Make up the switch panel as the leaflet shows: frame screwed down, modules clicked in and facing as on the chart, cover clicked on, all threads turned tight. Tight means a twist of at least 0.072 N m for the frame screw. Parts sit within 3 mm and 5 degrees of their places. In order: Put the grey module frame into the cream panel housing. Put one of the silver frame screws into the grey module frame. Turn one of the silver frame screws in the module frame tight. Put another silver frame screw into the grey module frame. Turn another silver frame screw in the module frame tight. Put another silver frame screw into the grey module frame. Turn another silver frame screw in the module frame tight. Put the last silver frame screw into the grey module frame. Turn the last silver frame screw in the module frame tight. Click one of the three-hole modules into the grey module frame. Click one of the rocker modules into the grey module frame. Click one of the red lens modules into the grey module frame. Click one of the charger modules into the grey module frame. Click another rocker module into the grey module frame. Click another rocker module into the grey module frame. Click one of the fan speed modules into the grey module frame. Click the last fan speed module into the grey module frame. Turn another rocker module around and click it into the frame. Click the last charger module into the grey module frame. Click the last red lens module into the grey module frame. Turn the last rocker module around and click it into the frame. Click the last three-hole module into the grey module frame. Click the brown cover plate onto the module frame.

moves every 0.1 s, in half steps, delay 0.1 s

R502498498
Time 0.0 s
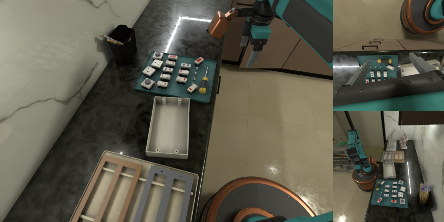C555 R569612386500600500495500400110

B498496500
B494485500
B489469500
B484456499
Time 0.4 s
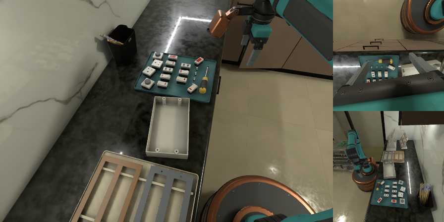C555 R572612392500600500495500400110

B481448499
B479445499
B480448500
B484456500
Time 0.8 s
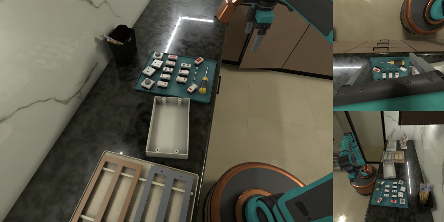C555 R581613414500600500494500400110

B489469500
B494485499
hold
hold
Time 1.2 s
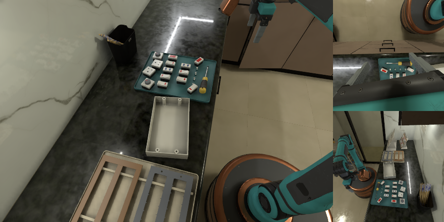C555 R585612421500600500494500400110

hold
hold
hold
hold
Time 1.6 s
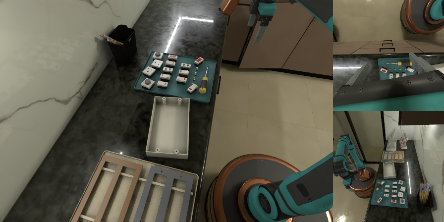C555 R585613421500600500494500400110

R486502471
R469508444500498500500
R446514407500492500500
R433520384500488500494
R424524367500480500500
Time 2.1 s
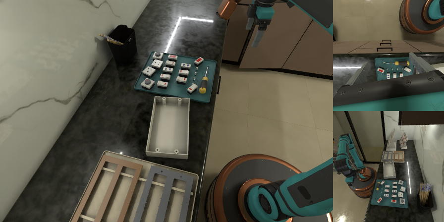C555 R579614412500600500496500400109

R418526358500472502490
R414526354500464502500
R414526351500458502488
R413526350500454502500
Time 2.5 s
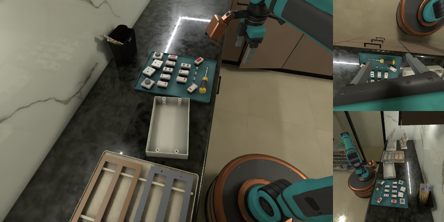C555 R566619390501600501512500401084

R413526349498452502489
R412526350498452502500
R412528352498454501489
R412528351499454502500
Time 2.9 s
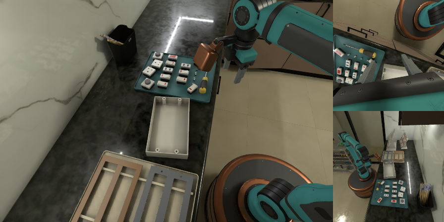C555 R551624366501600501538500407061

R411528349499454502493
R412526348499452502500
R410526350496452502500
R412528351496452502500
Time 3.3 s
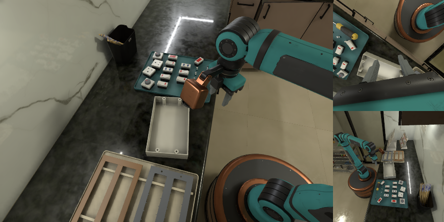C555 R537628342501600502560501420053

R411528352496454502500
R412528351499454501500
R412526349499454501500
R411526350497452503500
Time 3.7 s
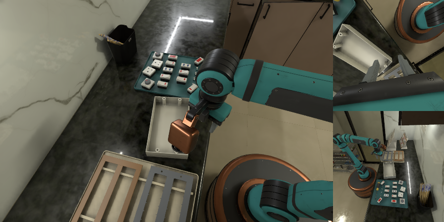C555 R522633318501600501579500438053

R410526350497452502500
R410528351496456500500
R411526353496462502500
R416526358498470501500
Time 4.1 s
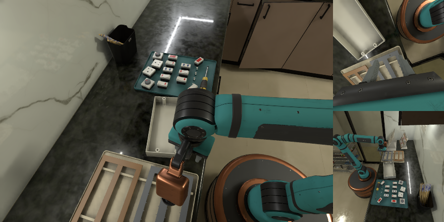C555 R508638294500600501592500461053

R423524367498476501500
R431522384
R441518401496490501500
R455512424
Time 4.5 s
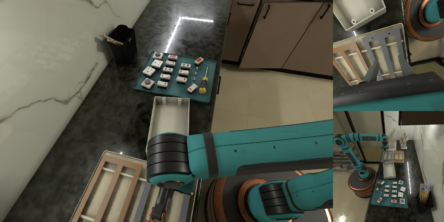C555 R496642273501600501596500472053

R467508443
R480504466
hold
hold
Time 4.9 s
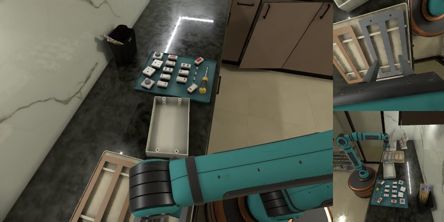C555 R490644264500600500597500474053

hold
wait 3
R502496501
hold
hold
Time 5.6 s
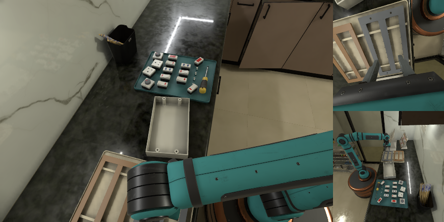C555 R490644264500600500597500474053

hold
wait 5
R502522499
R502550499
R502582499
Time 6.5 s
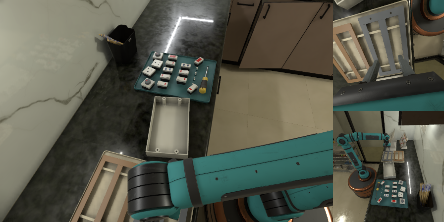C555 R490647264500600500597500474053

R502596499
R502596501
R502588501
R502572501
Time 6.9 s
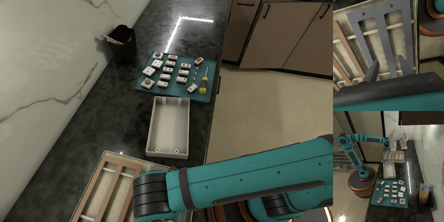C555 R490662264500600500597500474053

R502554499
R502532499
hold
hold
